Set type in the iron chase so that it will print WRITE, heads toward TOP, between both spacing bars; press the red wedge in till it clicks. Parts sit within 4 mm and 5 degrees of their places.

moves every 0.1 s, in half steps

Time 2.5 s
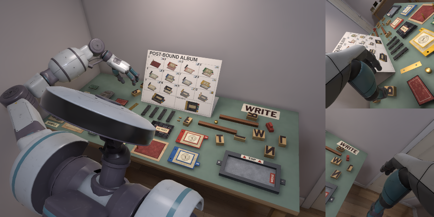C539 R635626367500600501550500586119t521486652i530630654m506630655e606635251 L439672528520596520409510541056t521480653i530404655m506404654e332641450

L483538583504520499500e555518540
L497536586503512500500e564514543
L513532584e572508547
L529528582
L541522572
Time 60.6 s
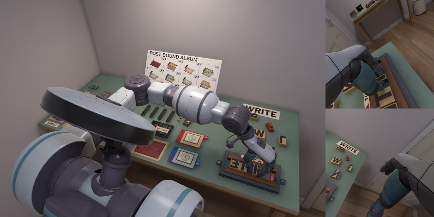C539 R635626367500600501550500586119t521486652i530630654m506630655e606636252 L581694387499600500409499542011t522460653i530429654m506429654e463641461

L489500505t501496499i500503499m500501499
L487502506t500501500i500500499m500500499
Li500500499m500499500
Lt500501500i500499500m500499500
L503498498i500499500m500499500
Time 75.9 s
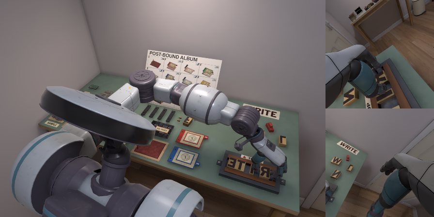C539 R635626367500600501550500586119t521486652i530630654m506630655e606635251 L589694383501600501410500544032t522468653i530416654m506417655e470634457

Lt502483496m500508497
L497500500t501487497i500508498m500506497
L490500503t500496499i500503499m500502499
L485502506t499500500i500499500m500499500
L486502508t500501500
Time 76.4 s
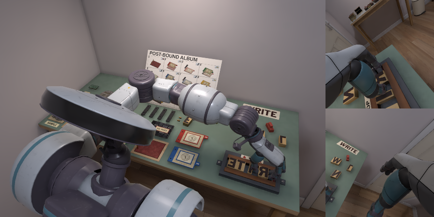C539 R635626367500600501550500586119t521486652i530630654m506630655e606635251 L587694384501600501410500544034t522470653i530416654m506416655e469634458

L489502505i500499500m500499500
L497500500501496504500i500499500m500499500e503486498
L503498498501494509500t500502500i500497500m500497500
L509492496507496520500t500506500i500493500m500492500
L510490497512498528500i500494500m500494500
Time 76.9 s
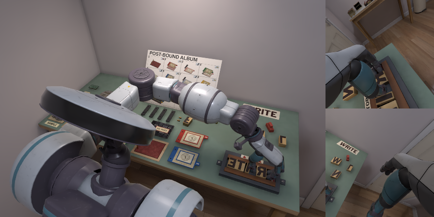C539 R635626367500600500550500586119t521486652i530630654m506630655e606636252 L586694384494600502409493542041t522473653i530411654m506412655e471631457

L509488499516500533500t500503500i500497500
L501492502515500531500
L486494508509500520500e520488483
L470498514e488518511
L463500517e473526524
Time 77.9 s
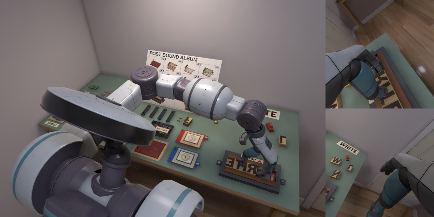C539 R635626367500600501550500586119t521486652i530630654m506630655e606636252 L577692389474596512413472540047t522476653i530408654m506408655e473628455

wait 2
Li500502500m500502499
L498500501
Lt500502500i500501500m500501499
L503500500t500505500i500497500m500497499
L506496498t500509500i499492500m500492499
L504488499t500510500i499488500m500489500
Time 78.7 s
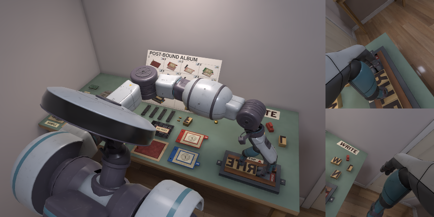C539 R635626367500600501550500586119t521486652i530630654m506630655e606636252 L577691389474596512413471540057t522480653i530403655m506403654e473628455

L502478499i500492500m500492501
L501464502i500497500m500497501
L502452506e500474497
Re498494497 L509454520499498498500i500501500e496478501
L517466534497498495500e487488506
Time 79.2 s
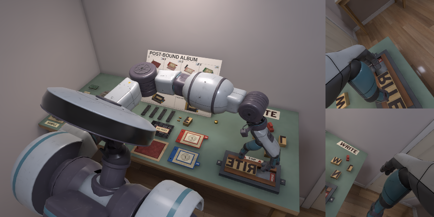C539 R635626367500600501550500586119t521486652i530630654m506630655e606637252 L578682390474596511413472540071t522487653i529396655m506396655e473624455

L528482556496496491500e484508512
L535496573495496486500e476518517
Re500504503 L541502586494494485500
L545500591494494485500
L545500591494494485500
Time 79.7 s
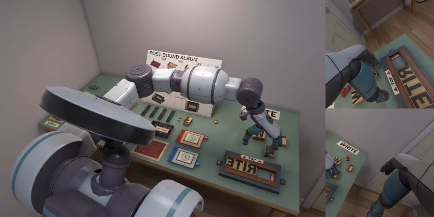C539 R635626367500600501550500586119t521486652i530630654m506630655e606636252 L587680408484599506409483537071t522488653i529396655m506396655e468628458

L545500591494496485500e487528509
L542504590496496483500e489528508
L542508590496494483500e492530506
L538524578495494486500e495538503
L532532566496496488500e498536501
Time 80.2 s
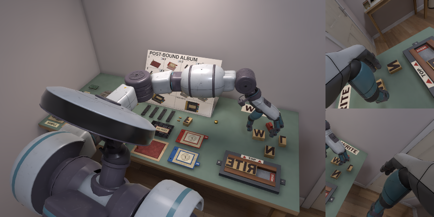C539 R635626367500600501550500586119t521486652i530630654m506630655e606636252 L598682431497600500406497533071t522488653i529396655m506396655e466636460

L524532544499498491500
L515520528500498493500
L505510511
hold
hold
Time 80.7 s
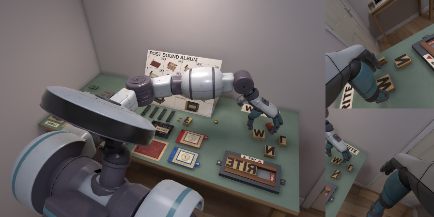C539 R635626367500600501550500586119t521486652i530630654m506630655e606636252 L602687437502600499405502532071t522488653i529396655m506396655e465641460

hold
L500516500t500498500i500502500m500502500
L500530500501498502500t500495500i500505500m500505500
L500540500m500505500
L502532499t500495500i500505500m500505500
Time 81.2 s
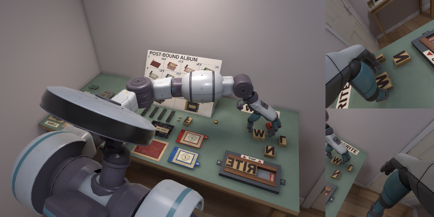C539 R635626367500600501550500586119t521486652i530630654m506630655e606636252 L602692438501600500405501531062t522484653i529401655m506401655e466644460

L500526500t500496500i500505500m500505500
L500514500t500496500i500505500m500506500
Lt500496500i500505500m500506500
L500502500t500496500i500505500m500506500
Lt500496500i500505500m500506500
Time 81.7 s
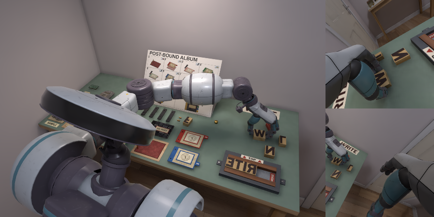C539 R635626367500600501550500586119t521486652i530630654m506630655e606636252 L602695437501600500405501531050t522479653i529408655m506409655e466646460

Lt499501500i500505500m500501500
Lt500496499i500502499m500501499
Lt500489499i500505499m500503499
L500498500t501481497i500509498m500506498
L500496500t501482497i500510498
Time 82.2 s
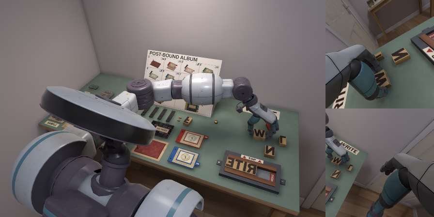C539 R635626367500600501550500586119t521486652i530630654m506630655e606636252 L602695438501600500405501531047t522477653i529410654m506409655e466646460

L500488500t501482497i500512498m500508498
L499480498e501484502
L499460496e501472502
L498442487t501482497e501466502
L494438467497502500500e501468502
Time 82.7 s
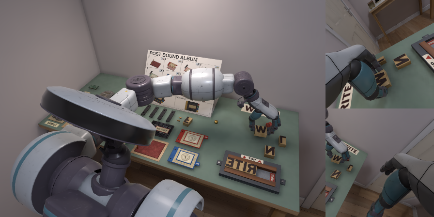C539 R635626367500600501550500586119t521486652i530630654m506630655e606636252 L602686436501600500405501531047t522477653i529410655m506410654e466641460

L492446447494504502500e502474499
L487466426492504503500e503484498
L483484407491506504500e505494497
L480498396491506504500e505502497
L482500395489506505500e508504494
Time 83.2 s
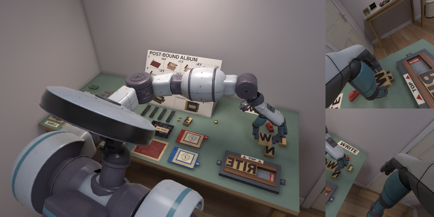C539 R635626367500600501550500586119t521486652i530630654m506630655e606635251 L598680414499600493407501536047t522477653i529410655m506410654e466638459

L481500393489506505500e516506491
L481500393488506504500e516508491
L483504397488506504500e519508489
L484508408491506504500
L487520426492504503500
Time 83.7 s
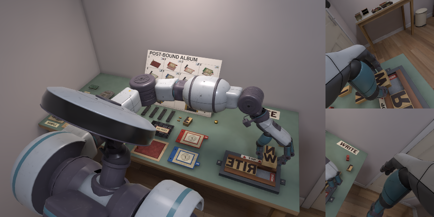C539 R635626367500600501550500586119t521486652i530630654m506630655e606636252 L593681388494599485408501540047t522477653i529410655m506410654e471639457

L490528444494504502500
L494528467
L498520487
L500510497498500501500
hold
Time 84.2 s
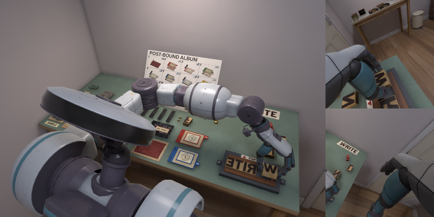C539 R635626367500600501550500586119t521486652i530630654m506630655e606636252 L592686382493598482409501541047t522477653i529410655m506410654e472643456

hold
hold
L500506503497500502500
L500514503496502505500
L500518503
L501514502
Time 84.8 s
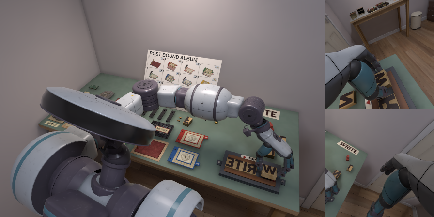C539 R635626367500600501550500586119t521486652i530630654m506630655e606636252 L592688382491598480409500542047t522477653i529410655m506410654e473646455

L502508503e498496501
L503504505502500499500
L503502505503500500500
L503504505504500502500
L503506500508500501500
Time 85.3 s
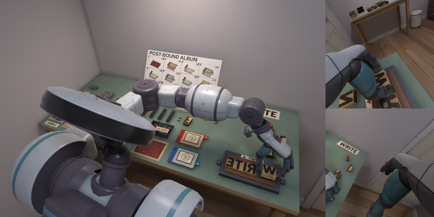C539 R635626367500600501550500586119t521486652i530630654m506630655e606636252 L593690383490598482409499542047t522477653i530410654m506410654e473645455

L503508498513500498500
L504508495518500497500
L504508495518500497500
L502506496
hold
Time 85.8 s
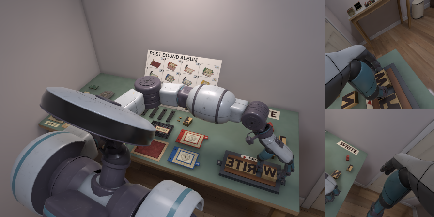C539 R635626367500600501550500586119t521486652i530630654m506630655e606636252 L593692382491599494410495542047t522477653i530410655m506410654e476640453

hold
hold
L499502498505500497500t500486498i500509499m500505499
L499504496511500495500t500495500i500503500m500502500
L499504496509500496500t500501500i500499500m500499500
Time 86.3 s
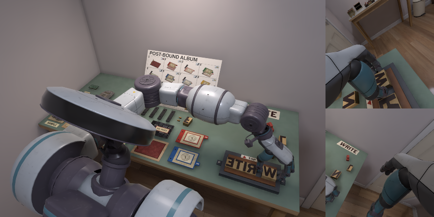C539 R635626367500600501550500586119t521486652i530630654m506630655e606636252 L593692382494600498409495542048t522479654i530410655m506410655e476638454

L498504497506500498500
L500500497507498503500i500499500m500498500
L502496496509498506500t500500499i500499500
L507494495510500515500t500502500i500497500m500496500
L508492497511500522500t500504500i500496500e543460464
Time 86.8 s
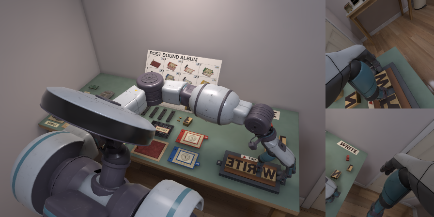C539 R635626367500600500550500586119t521486652i530630654m506630655e606636252 L593691381488599505410487541054t522481653i530407655m506406655e479634451

L506492498511500522500t500503500i500496500
L499494498509500516500t499500500i500497500m500498500
L486498505504500509500t500498500i500499500
L478500511
L473502514t500499500
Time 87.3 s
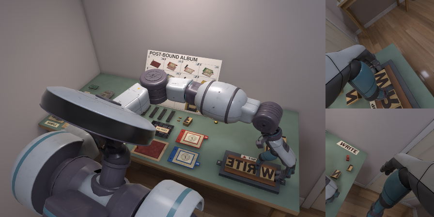C539 R635626367500600501550500586119t521486652i530630654m506630655e606636252 L590690383478597509412476540057t522481653i530404655m505404655e483629447

L476504512
L481504508
L487502506
hold
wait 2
L502500499t499496500i500501500m500501500
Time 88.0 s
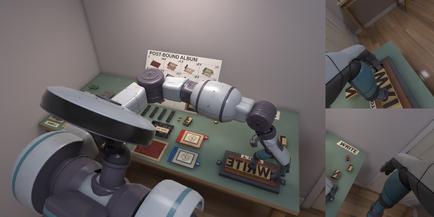C539 R635626367500600501550500586119t521486652i530630654m506630655e606636252 L587690384478597509411476540058t522481653i530402655m505402655e480629450

L503498498t499493500
L503490498t500490500
L502480499t500498500e500480497
Re501502502 L501462502t500498499i500505499m500503499
L505450507t501492498i500509499m500506499
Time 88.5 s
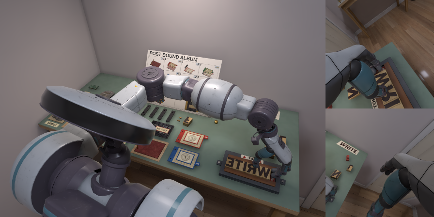C539 R635626367500600501550500586119t521486652i530630654m506630655e606635251 L588686384478597509412476540049t521474653i530404655m505404654e480626450

L511454522499496498500t500501500i500501500m500501500
L519466541498492497500t500499501i500501501m500503501
L529484565498486494500t499500501i500503500m500505500
L539494583498484494500i500505500m500505500e485502510
L547500597499482491500t500497500i500506500m500505500e487502509
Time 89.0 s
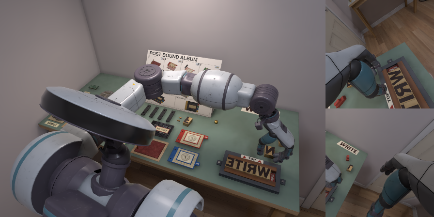C539 R635626367500600501550500586119t521486652i530630654m506630655e606636252 L593679396480598506408480533039t521470653i530411654m505411654e478625451

Re500500500 L548500603499480491500i500505500m500505500
L548500603499480491500t500499500i500501500m500501500
L548502603499480491500t501492498i500505499m500502499
L550500605499480488500t499500500i500501500m500501500e501514502
L550500605501480487500t500498500i500502500e506508498
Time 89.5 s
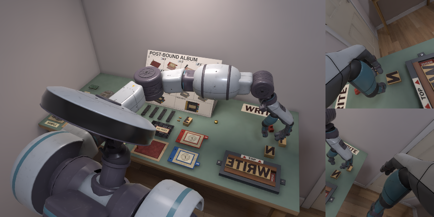C539 R635626367500600501551500586119t521486652i530630654m506630655e606636252 L606679422487599501402487517028t522465652i530417654m506415654e477628452

L548500603502480489500t500493499i500505499m500503500e510506493
L548504599500480490500t500501500i499500500m501500500e515512490
L542516588500482490500i500498500m500501500e513516491
L536526575501484492500t500506501
L527524552503490493500
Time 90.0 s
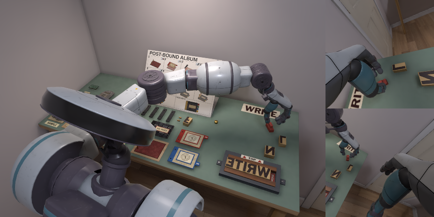C539 R635626367500600501551500586119t521486652i530630654m506630655e606637252 L617682446494600499400495501029t521466653i530417654m506416654e481631449

L516516530502494496500
L506508513
L502504503502498499500
hold
hold
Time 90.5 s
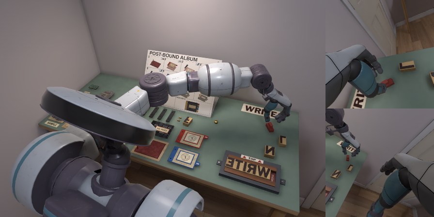C539 R635626367500600501550500586119t521486652i530630654m506630655e606637252 L619684450496600500400496497031t522468653i530416654m506417654e482633448

L500516500t500498500m500501500
L500530500502498499500t500495500i500503500m500505500
L502538499
L502532499500498500500t500496500i500504500m500505500
L500526500t500497500i500504500m500505500
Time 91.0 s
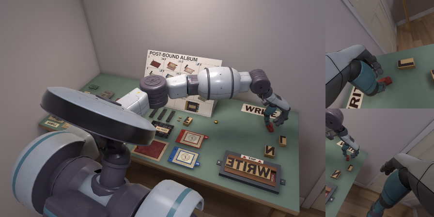C539 R635626367500600501550500586119t521486652i530630654m506630655e606637252 L620690450497600500400497496022t522463653i530419654m506422654e482637449

L500516500t500497500m500505500
Lt499497500i500504500m500505500
L500502500t499496500i500504500m500505500
Lt500496500i500504500m500505500
Lt500496500i500504500m500505500
